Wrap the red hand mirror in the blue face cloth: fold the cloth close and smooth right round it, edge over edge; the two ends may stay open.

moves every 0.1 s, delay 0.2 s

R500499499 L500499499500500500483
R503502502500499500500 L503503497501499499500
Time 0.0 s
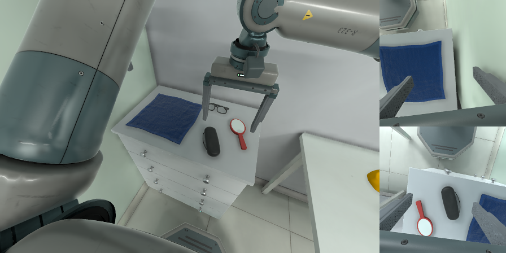C547 R526574323500600500406500534128e607520302 L424561388500600500406500534128e484484328

R508507507499497500493 L508509494501497496463
R516514515498495500500 L513516491502494493500
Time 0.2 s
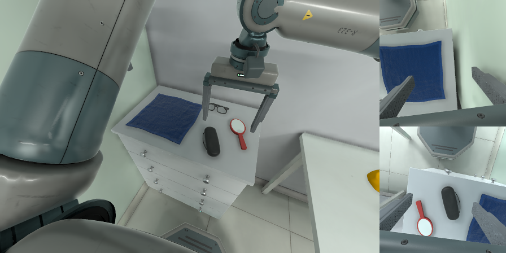C547 R526574323500600500406500534128e607520302 L425561388500600500406500534111e484484328

R523521522497492501494 L517520489503492491475
R529526529496490501500 L519523489504491491500
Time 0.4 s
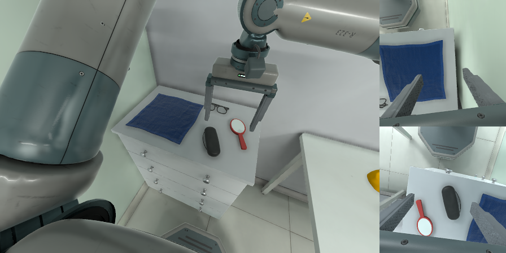C547 R528575325500600499405500533121e608521303 L426563387503600501405502533086e485484327

R533530532496489501495 L519523488504490490476
R535532534496489501500 L518522488505490490500e503498496
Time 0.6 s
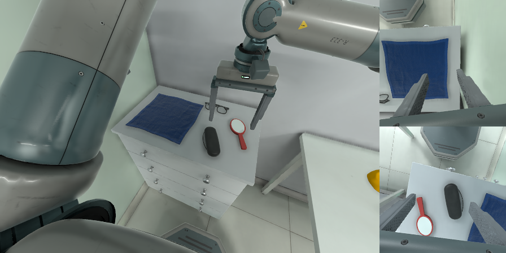C547 R533580330499600496404500526115e611527302 L429568385509600503404508527061e486484327

R535532535496488500495 L517521488506489490500e502496495
R535532535496488500500e506522500 L516521488507488491500e503496494
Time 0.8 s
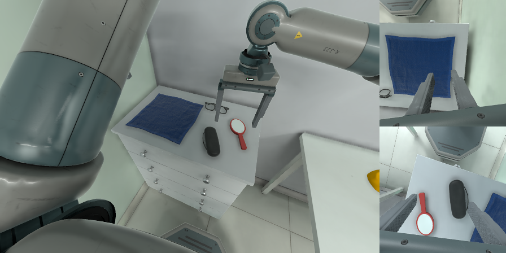C547 R537584335499600494402500522110e612530302 L432571384513599506403512522037e486484326

R535532535496488500495e503511500 L516522488508486491500
R534531534496488501500e500506501 L514522488508485491500
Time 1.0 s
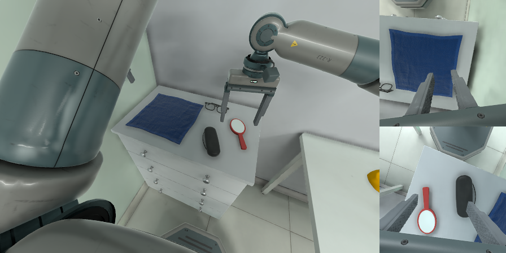C547 R544591342499600490401501513105e615537302 L435575382520597512403518515037e487483324

R532529532497489500500e498511503 L512520489509484492497
R527524527498491500500e496512504 L508516489509485493500
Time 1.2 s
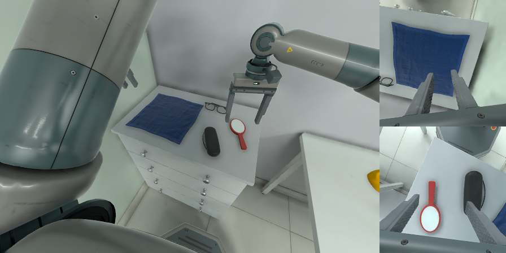C547 R549596347500599488400500508100e615538302 L438579380523596517403521510037e487482324

R520518520498493500500 L505513490509487495500
R512511512 L502509492507490497500
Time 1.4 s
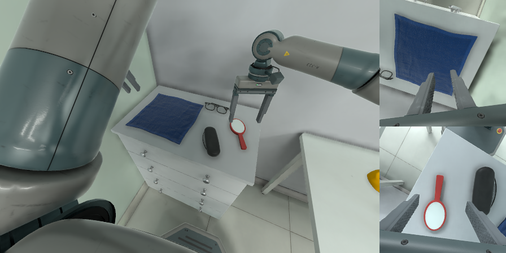C547 R554601352500599485400500501100e615539302 L439582379525594524403526502034e488482323

R505504505500498500497
R502501501501499500497
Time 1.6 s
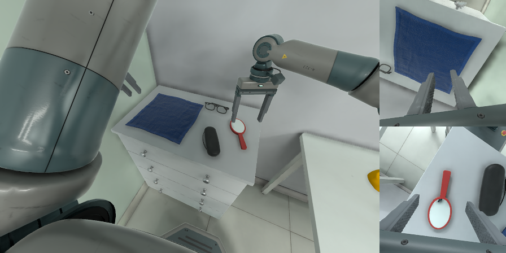C547 R558604356500599484400500497100e614541303 L440584377526592531404529496034e488481321

R500499500
L500499499
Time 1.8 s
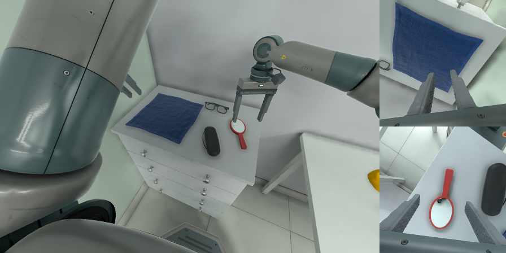C547 R559604357500599484400500496097e614542303 L440585377525591534405529493034e489481321

hold
hold
hold
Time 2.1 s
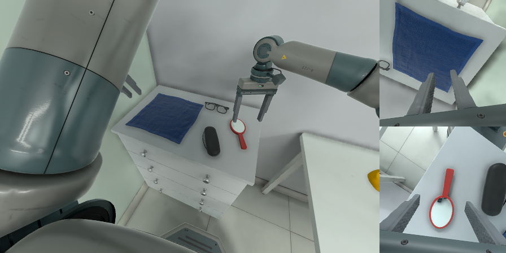C547 R559604357500599484400500496097e614542303 L440585377525591534405529493034e489481321

hold
hold
R500499498 L500498498
R500498498 L500498498500500499500
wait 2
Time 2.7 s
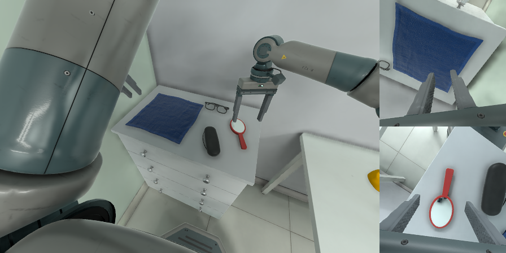C547 R559604357500599484400500496097e614542303 L441585376525591534405529493034e489481321

hold
hold
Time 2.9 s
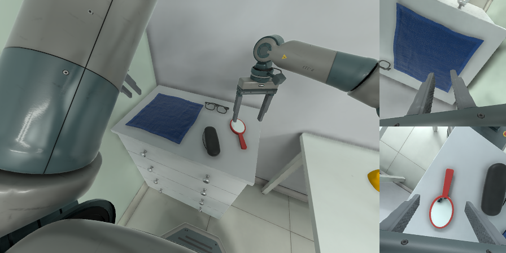C547 R559604357500599484400500496097e614542303 L440584376526591534405530493034e489480321

B503504498
B510515492
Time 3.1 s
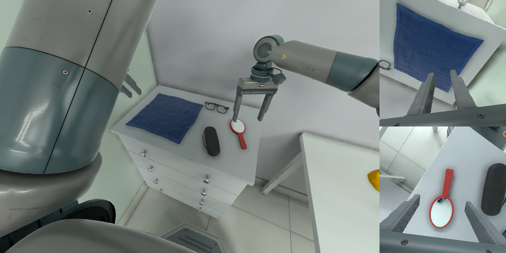C547 R559604357500599484400500496097e614542303 L441584376526591534405530493034e489480321

B519527485
B524534481
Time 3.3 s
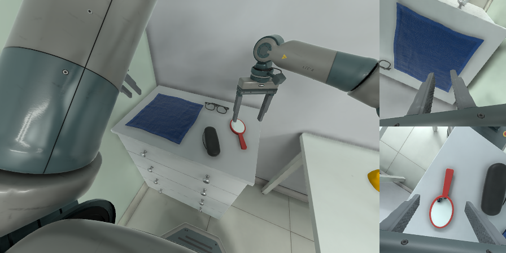C547 R558604357500599485400499496097e613542304 L440584377526590534405530493034e488480322

B522530484
B513519491
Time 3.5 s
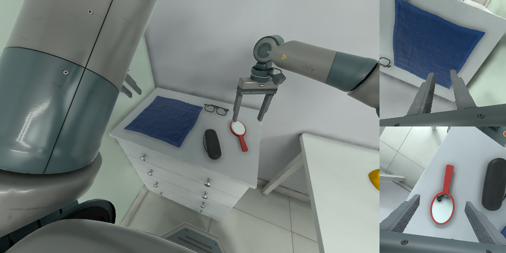C546 R558604358500599485400499496097e614542304 L440584377526590534405530493034e489481320

hold
hold
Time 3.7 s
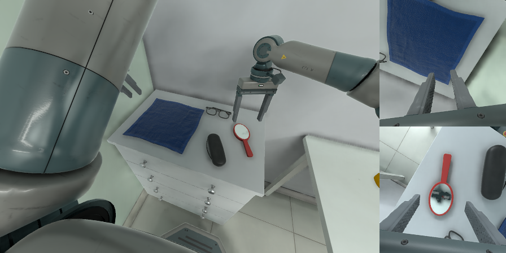C547 R559605356501599483400500496097e615541301 L441586376526591533405530493034e490480318

hold
hold
